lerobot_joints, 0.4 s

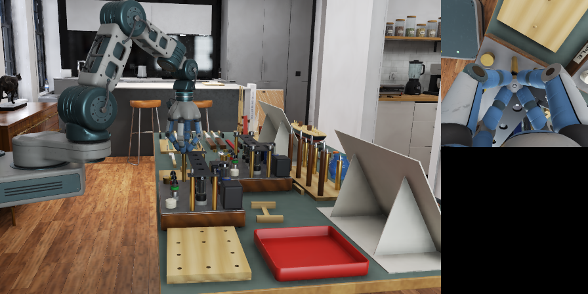R joints 52 -74 21 104 0 55 62, 517 10 178, 0 0 -100, 77 -64 0, 17, tips 0 -18 156, 18 0 157, 0 18 156, -18 0 157. Torso joints 592. Base. Camera -113 -1197 470, 53 82 -21, 84 -54 2
{"j1.pos": 52.2, "j2.pos": -74.1, "j3.pos": 21.1, "j4.pos": 104.2, "j5.pos": 0.2, "j6.pos": 54.8, "j7.pos": 61.8, "grip.pos": 10, "thumb_x.pos": 0.0, "thumb_y.pos": -17.8, "thumb_z.pos": 156.0, "index_x.pos": 17.9, "index_y.pos": 0.0, "index_z.pos": 156.5, "middle_x.pos": 0.0, "middle_y.pos": 17.8, "middle_z.pos": 156.3, "ring_x.pos": -17.6, "ring_y.pos": 0.0, "ring_z.pos": 156.9, "t1.pos": 592.1, "forward.pos": 0.0, "left.pos": 0.0, "turn_left.pos": 0.0}

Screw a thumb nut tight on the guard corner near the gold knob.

{"j1.pos": 51.0, "j2.pos": -72.8, "j3.pos": 20.4, "j4.pos": 104.9, "j5.pos": 0.2, "j6.pos": 54.8, "j7.pos": 78.0, "grip.pos": 1, "thumb_x.pos": 0.0, "thumb_y.pos": -0.3, "thumb_z.pos": 146.4, "index_x.pos": -10.9, "index_y.pos": -0.5, "index_z.pos": 138.1, "middle_x.pos": 0.0, "middle_y.pos": -10.1, "middle_z.pos": 138.4, "ring_x.pos": 12.0, "ring_y.pos": -0.5, "ring_z.pos": 137.7, "t1.pos": 592.2, "forward.pos": 0.0, "left.pos": 0.0, "turn_left.pos": 0.0}
